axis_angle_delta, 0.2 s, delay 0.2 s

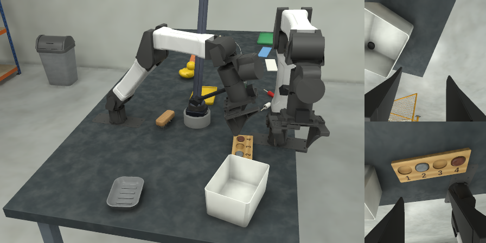R 180 174 965, -6 37 -93, -99 -16 0, 75. L 331 342 1031, 21 1 -98, -17 99 -2, 75. Camera 1136 325 1561, -81 -28 -51, -30 95 -4

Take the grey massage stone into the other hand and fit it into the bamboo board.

done
